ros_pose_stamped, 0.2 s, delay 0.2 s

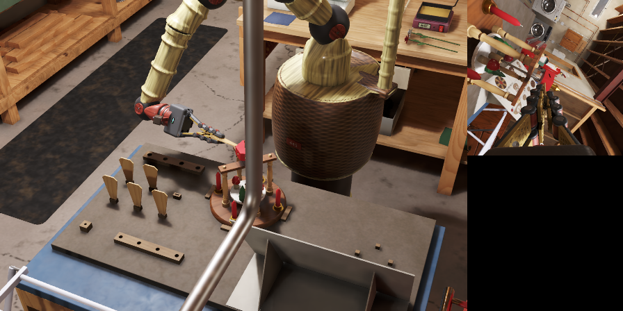R 536 -41 226, -6 100 0, -51 -3 86, 2. Base. Camera 1538 907 1245, -59 -52 -62, -65 76 -3
pose: {position: {x: 0.5362, y: -0.0407, z: 0.2259}, orientation: {x: -0.208, y: 0.676, z: 0.688, w: 0.164}}
gripper: {position: 0.0019}
base: {forward: 0.0000, left: 0.0000, turn_left: 0.000}

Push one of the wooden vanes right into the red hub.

pose: {position: {x: 0.5357, y: -0.0342, z: 0.2259}, orientation: {x: -0.208, y: 0.676, z: 0.688, w: 0.164}}
gripper: {position: 0.0000}
base: {forward: 0.0001, left: 0.0002, turn_left: 0.000}
